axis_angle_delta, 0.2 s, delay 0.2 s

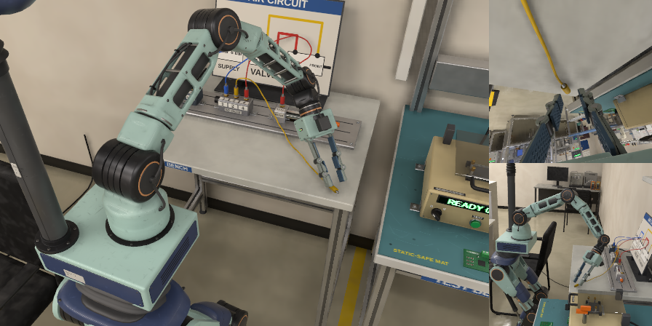R 454 -335 40, -45 -55 -71, 78 -63 0, 34. Camera -519 -489 911, 70 30 -65, 39 -92 -1

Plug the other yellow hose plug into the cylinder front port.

position: -0.8 0.1 -1.6; rotation: -0.05 -0.07 1.00 4.3; gripper: 2.1
